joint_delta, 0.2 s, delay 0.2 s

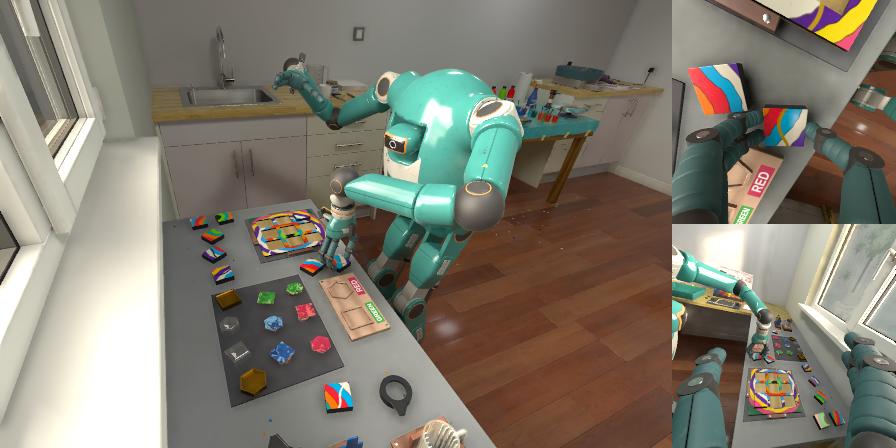R joints 26 54 24 118 125 -72 35, 395 -221 369, 25 96 -13, 92 -19 33, 126, tips 0 -75 146, 12 74 147, -12 74 147. L joints 70 59 -68 110 -105 82 -94, 426 188 18, 0 0 -100, -94 -34 0, 43, tips 0 31 145, 12 -29 146, -12 -28 146. Torso joints 467. Base. Camera 766 827 598, -38 -75 -54, -91 42 6

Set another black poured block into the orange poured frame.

R500500500499500500499500 L541503520571479516523485t500489497i500508499m500509498
